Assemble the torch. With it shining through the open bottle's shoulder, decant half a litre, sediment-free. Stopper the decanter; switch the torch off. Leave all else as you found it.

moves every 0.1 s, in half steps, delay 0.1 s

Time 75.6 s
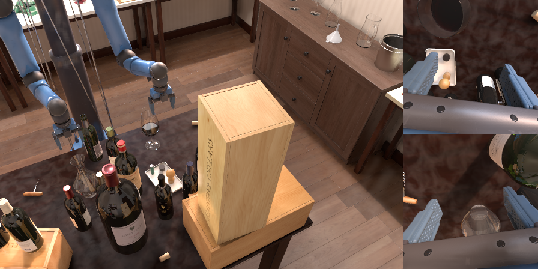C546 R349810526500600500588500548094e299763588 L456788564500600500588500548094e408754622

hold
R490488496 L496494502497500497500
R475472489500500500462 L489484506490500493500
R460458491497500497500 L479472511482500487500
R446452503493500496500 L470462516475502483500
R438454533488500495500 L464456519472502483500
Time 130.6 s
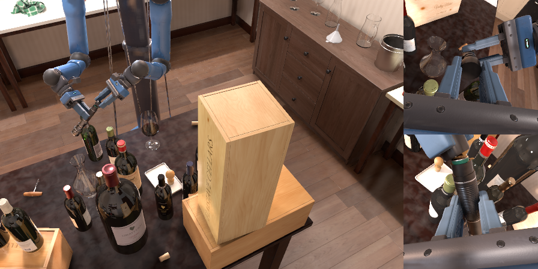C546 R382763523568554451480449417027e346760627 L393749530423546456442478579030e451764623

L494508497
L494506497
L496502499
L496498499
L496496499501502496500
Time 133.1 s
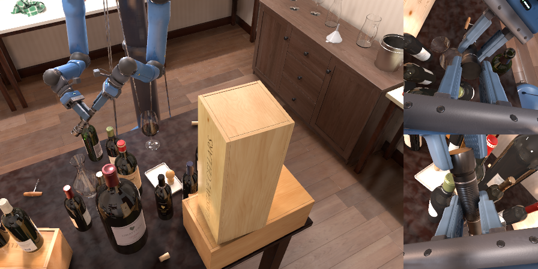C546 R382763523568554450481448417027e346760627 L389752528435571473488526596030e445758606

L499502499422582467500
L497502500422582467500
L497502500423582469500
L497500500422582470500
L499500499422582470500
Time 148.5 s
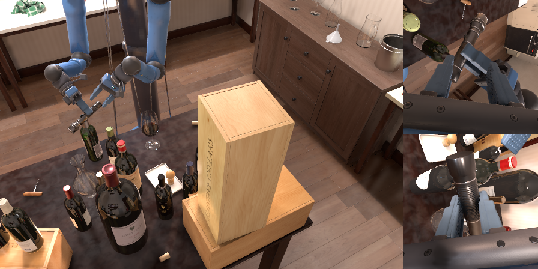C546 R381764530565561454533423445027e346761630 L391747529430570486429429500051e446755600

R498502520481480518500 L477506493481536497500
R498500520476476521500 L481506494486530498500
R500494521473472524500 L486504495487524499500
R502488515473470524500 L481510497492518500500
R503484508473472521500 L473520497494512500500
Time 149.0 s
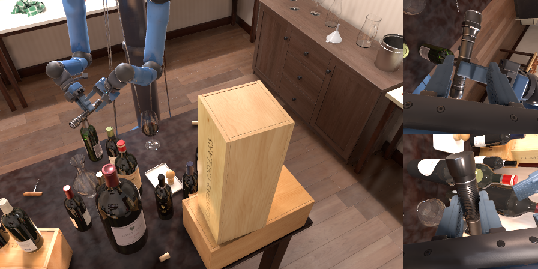C546 R381764535563563455557423472027e347762633 L386749527429570497433433532051e443752594

R503484503476476518500 L467528498496506499500
R504484498481482515500 L466534499499502499500
R504486498486486512500 L467532500
R503490500490490508500 L473526500500500500460
R501494501493494505500 L483516501500500500460
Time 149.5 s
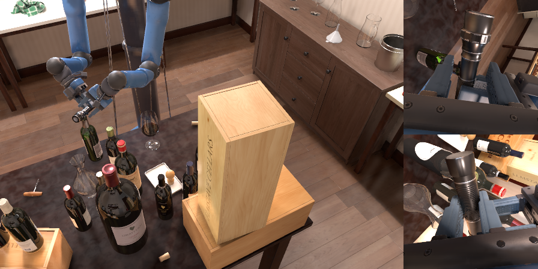C546 R382761535562564455571430498027e347762631 L377757527429571499434434537051e440752595

R501496501 L493506502500500500460
L499500501500498500460
L500498503499500501471
hold
L499498501501500501522
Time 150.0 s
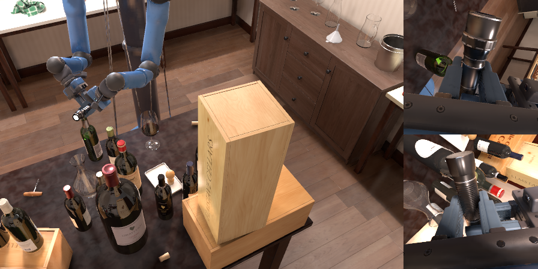C546 R382760535562565455573431501027e347762631 L375758527429571499434435537029e439752596

hold
hold
hold
hold
hold
hold
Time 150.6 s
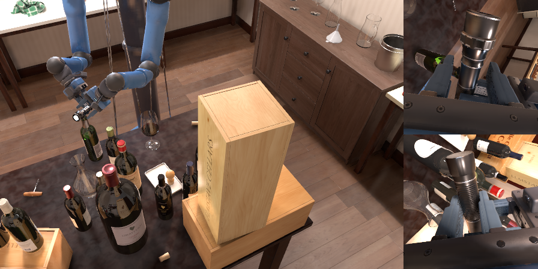C546 R382760535562564455572431501027e347762631 L375758527429570499434434537051e439752596

hold
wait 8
L516484501
R496500502 L531468501
R478506504500504500500 L541458499500496503500
R454512507503510500500 L545454498502494504500
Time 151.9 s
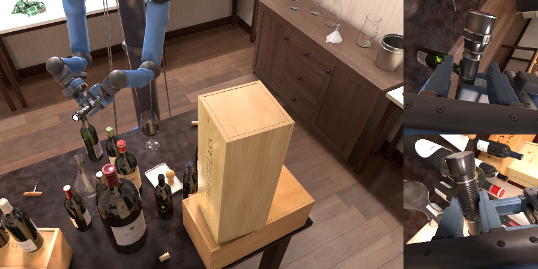C546 R381761535562564455572431500027e347762631 L380754527429570499434434536051e441752595

R427520510503516500500 L531466498503492505500
R407526511503520500500 L516486501506488508500
R399528514506522500500 L511508521511484512500
R407522514504520501500 L516526542515482513500
R445504510497510503500 L520544564518484513500
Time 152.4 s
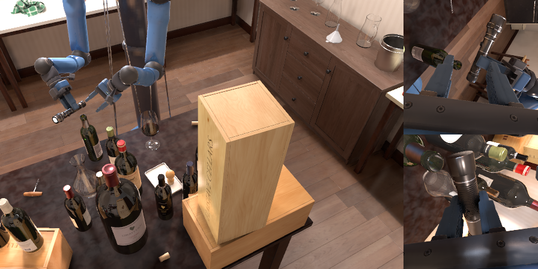C546 R358767538554566448571431485027e344763638 L387750529423564494437426524051e445754597

R489484506492498503500 L524558581520486510500
R540468501488486505500 L525564586525486509500
R578460497485476505500 L522566587527488508500
R588462498485472505500 L520564582529486510500
R579468499489474503500 L520558574530484508500
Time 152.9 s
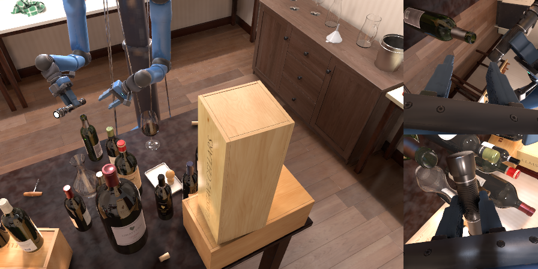C546 R367760539558563448574433503027e344763638 L393768554418557497444418494051e453765629

R557482503493480502500 L515544559526486507500
R532496507494486500500 L511530539520488507500
R512500505497492500500 L508518524516490506500
R501500501 L505510512510492504500
L502504504506496503500
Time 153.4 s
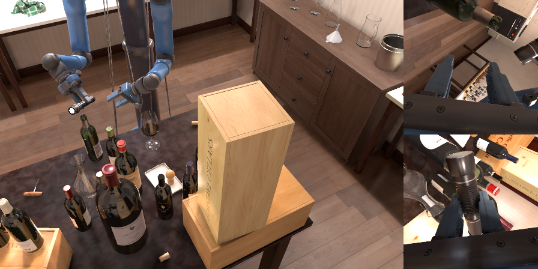C546 R375758539563561452574435514027e346763636 L396776564415552498450417474051e454766641

L501502501
hold
hold
B500499501
B502495507
B506486519
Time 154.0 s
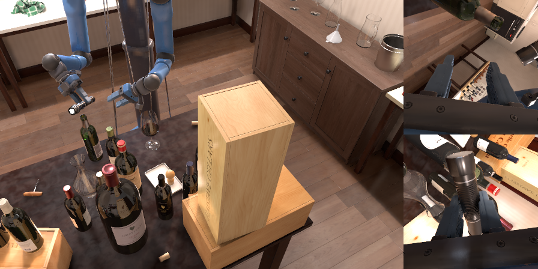C546 R376758539563561452574435514027e345763636 L396777564414551497451417472051e454766643

B510474534
B514464546
B517457556
B520452563
B522448569
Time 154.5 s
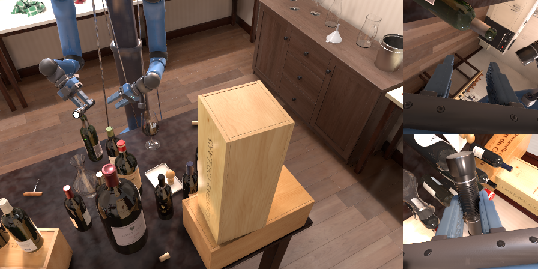C546 R379758533569561461572435524027e335763624 L396776560415551485456417465051e442766646

B524447572
B524448572
B522451568
B520454563
B517460554
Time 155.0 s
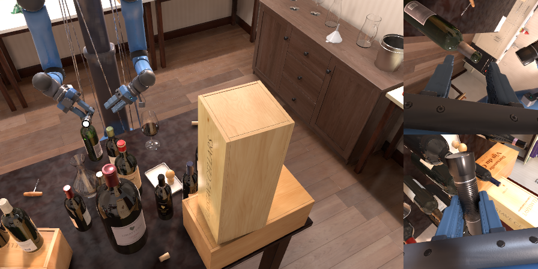C546 R386758520577561482562434542027e320763596 L395777551423551463467417455051e417766647

B513468544
B509477531
B505487518
hold
hold
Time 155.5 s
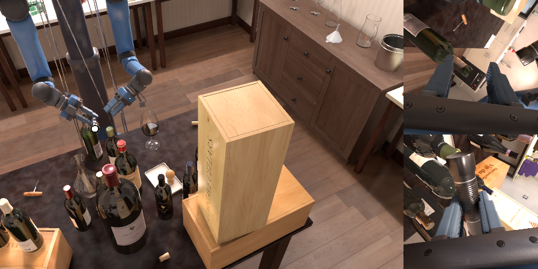C546 R391759514579561494555434551027e315763580 L396777546429552452474417450051e403766644

hold
hold
hold
hold
hold
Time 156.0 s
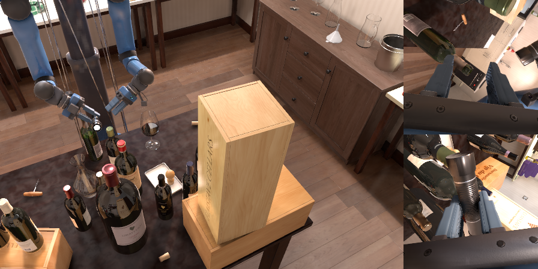C546 R392758515579561493556435552027e315763580 L397776547429551452474417450051e404766644

hold
hold
R487504502493496499500 L495498514500496506540
R470512497486492498500 L487496526503490511540
R453520493479488497500 L481492536508484518540
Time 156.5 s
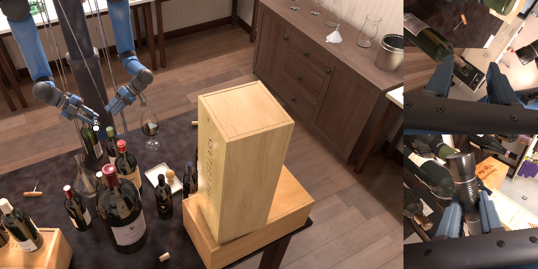C546 R391759514579561493555436554027e314763581 L396777547429550451476417450051e403766646

R440526492471486496500 L474490547510480522540
R436528491469486496500 L466490558514478529533
R440526489470488497500 L461492567518476537500
R451524488476490497500 L461508567524476543500
R458522490479492497500 L464530561531476546500
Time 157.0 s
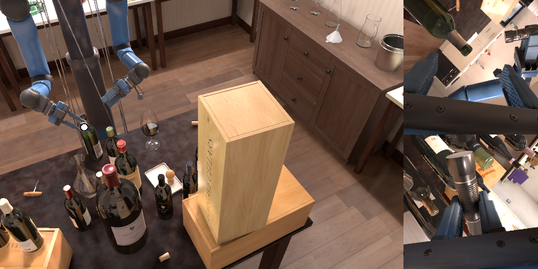C546 R374767511582555488544452576027e307765590 L387775563428537442512424437094e389760669

R455524487474494499500 L477560547537474546500
R444532482469492499500 L490586529539474546500
R429542474463490499500 L502600515539476543500
R420550469455490500500 L510604507538478539500
R416558465448492501500 L514598499532480534500
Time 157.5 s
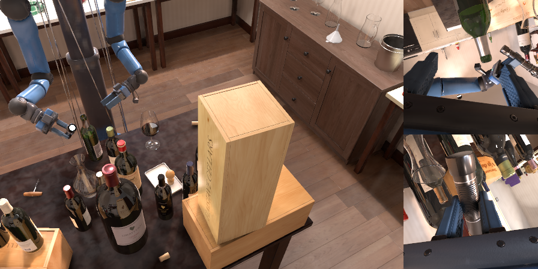C546 R358776506585548479536476590027e305766596 L384796573429527435555464425094e383757674

R416564459444492503500 L515588498528482528500
R421568456440490508500 L514574496525486523500
R428572454438488512500 L511560497519490517500
R438576452438488512500 L508542497513492512500
R446576452440488513500 L506526500509494508500
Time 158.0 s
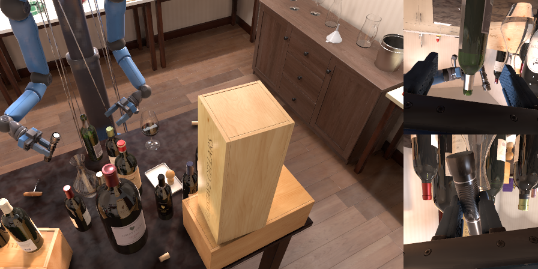C546 R337795494586536464526530592027e303765591 L387817572432525431570496429094e386761667

R457572456447490514500 L503512500
R467566462455490514500
R476556467464492513500
R482548473471494512500
R488538481479496508500
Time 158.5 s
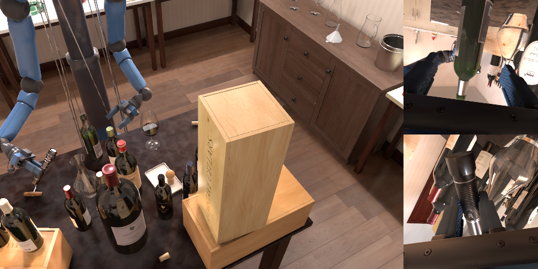C546 R327812484586529458513567573027e299763578 L388819572433526431572500430094e386761666

R492526488486498506500
R495512493
hold
R499498501
hold
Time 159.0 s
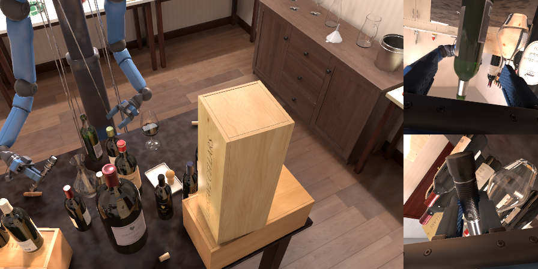C546 R325818481586528457509575566027e296761571 L388819572433526431572500430094e386761666

hold
hold
L485506484
L469512469
L457516458
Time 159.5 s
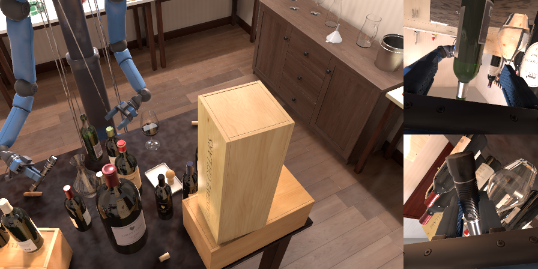C546 R325818481586528457509575566027e296761571 L385820569433526431572500430094e388761666

L452518449
L449520446
L449520449
L452518452
L455516454501500499500
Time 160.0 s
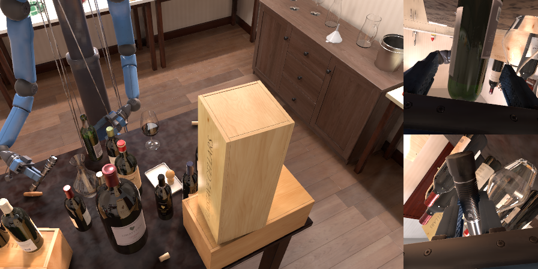C546 R325818481586528457509575566027e296761571 L372825555433525431572500430094e401764662

L459516458
L463514464
L469512469
L476510476
L479508478
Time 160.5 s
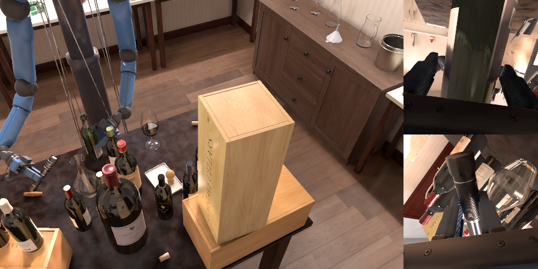C546 R325818481586528457509575566027e296761571 L362829545433526431572500430094e404765650

L482506481
L490504491
L497500497
hold
L501498501500500500460
L500498500500500500460
L500500500500500500460
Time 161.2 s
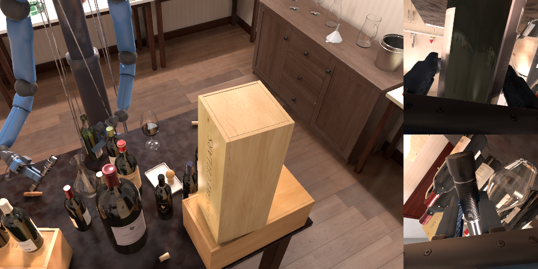C546 R325818481586528457509575566027e296761571 L359830542433526431572500430094e404766645

hold
hold
hold
hold
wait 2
L499500501500500500460
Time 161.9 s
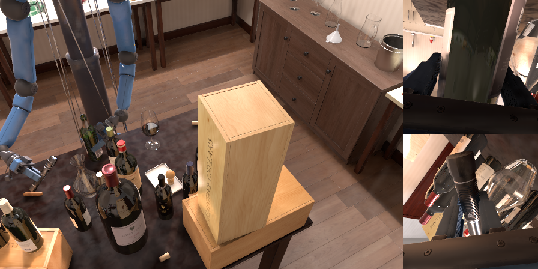C546 R325818481586528457509575566027e296761571 L359830542433526431572500430079e404766645

L499496501500500500490
L499482501500500500490
L499464501500500500490
L500448497
L501444501
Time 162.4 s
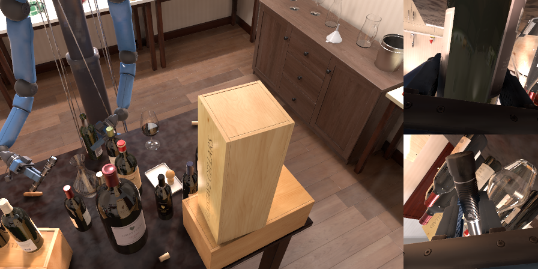C546 R325819480586528457509575566027e296761571 L359828542433527431572500430078e405766648

L501452501
L500464500
L500478500
hold
hold
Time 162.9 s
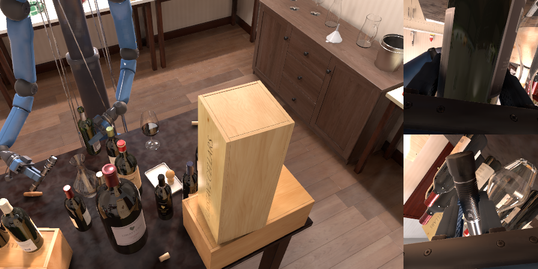C546 R325818481586528457509575566027e296761571 L359818542433527431572500430078e405765653

hold
hold
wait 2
L499496501
hold
L500496503
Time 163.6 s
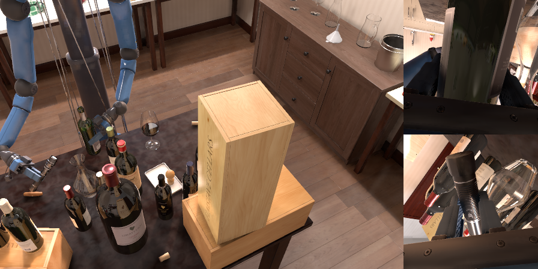C546 R325818481586528457509575566027e296761571 L358818541433526431572500430078e405765653

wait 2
L496492499502500504500
L490490496506500508500
L488490495508500510500
L487488494509500511500
L485486492511500512500
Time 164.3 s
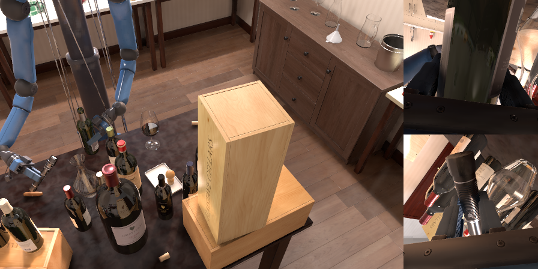C546 R325818481586528457509575566027e296761571 L357817541432526432572507431078e405765652

L484486491512500511500
L482486490515500513500
L482482487515500516500
L482482487515500516500
L482484490515500516500
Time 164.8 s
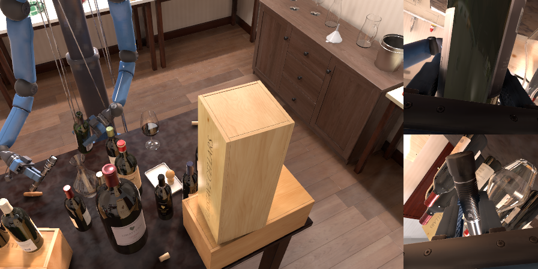C546 R325818481586528457509575566027e296761571 L352814537428525435570525433078e405766647

L482484490515498516500
L482484490514498515500
L484484491514500515500
L484484491514500515500
L484484488515500513500
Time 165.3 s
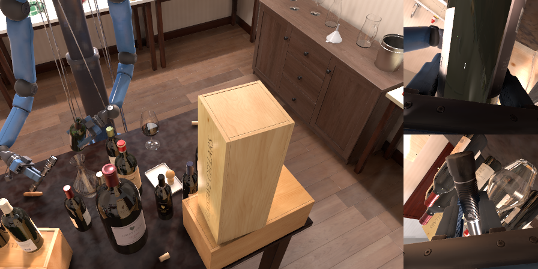C546 R325818481586528457509575566027e296761571 L347811534425523438565545439078e404766643

L485484489515500513500
L485484489514500515500
L485484489512500514500
L485484489512500514500
L484484491512500514500
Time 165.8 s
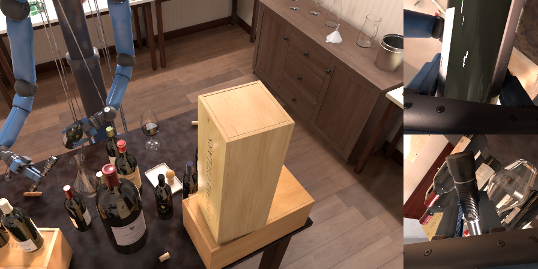C546 R325819480586528457509575566027e296761571 L343808530422521441558561446078e403765638

L484484491513500512500
L485484489512500511500
L485484489511500512500
L485484489511500512500
L485484489511500512500
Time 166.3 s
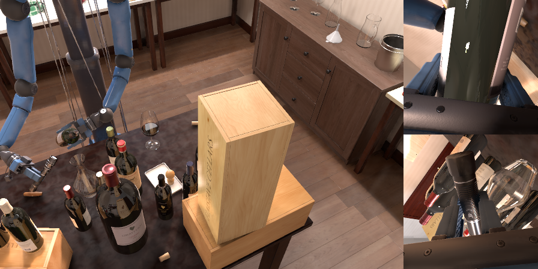C546 R325819481586528457509575566027e296761571 L338805526419518444549575455078e402765632

L485484489511500512500
L484486491512500511500
L485484489512500511500
L485482489509498511500
L485484489509498511500
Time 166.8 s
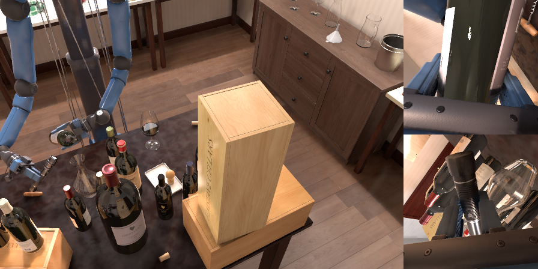C546 R325819481586528457509575566027e296761571 L334802523418516445541583462078e400764628

L487486491508500510500
L488486492508502510500
L491488495507500507500
L493490496506500505500
L496492499
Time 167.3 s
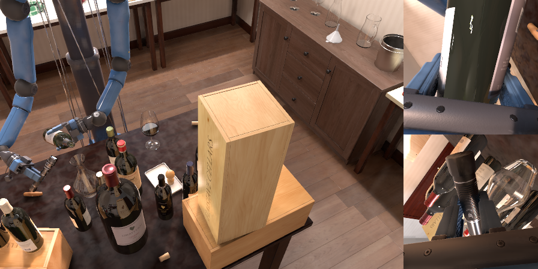C546 R325819480586528457509575566027e296761571 L330799520417513446534589469078e399764624

hold
hold
hold
hold
hold
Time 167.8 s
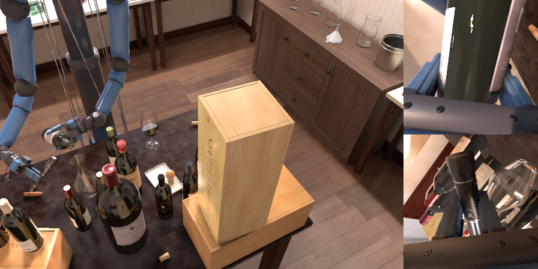C546 R325819481586528457509575566027e296761571 L329799519417513446533590470078e399763623

R500498503500498500500 L497494503504500504500
L496494504509498508500
R499498501 L496494504510498509500
L497494506508500510500
L497492506506502508500
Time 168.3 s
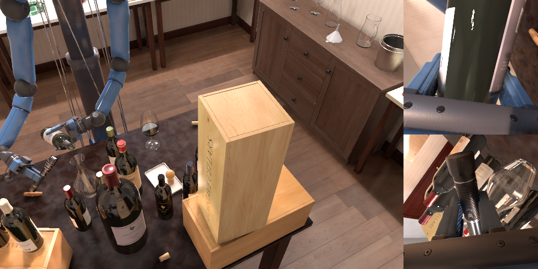C546 R325819481586528458508575566027e296760571 L329799520417512446529592475078e399763624

L497492506507500507500
L496492504509500508500
L497492506508500510500
L499490504508500510500
L497490506506500508500
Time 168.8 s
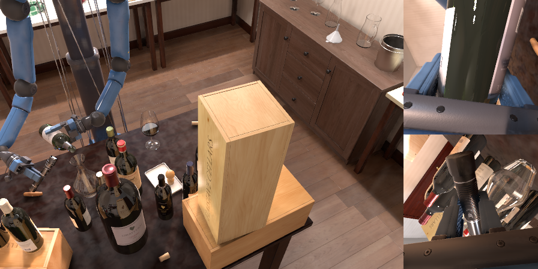C546 R325819481586528458508575566027e296760571 L328798521416509447522596482078e398763623

L497490503506500508500
L499490504509500508500
L499484504509500508500
L499482504506500508500
L497482503505500507500
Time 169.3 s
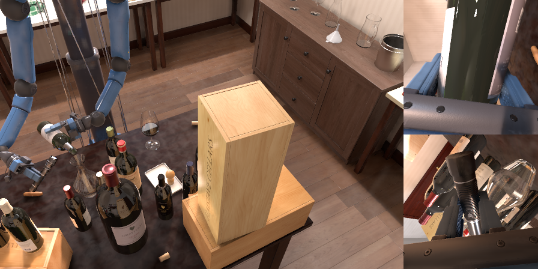C546 R325819481586528458508575566027e296760571 L327796521415507448515598489078e399764624

L500486503504500504500
L500488503504500504500
R500496503 L500488503503500505500
R500494503 L499486501503500505500
R501494501 L499488501504500504500
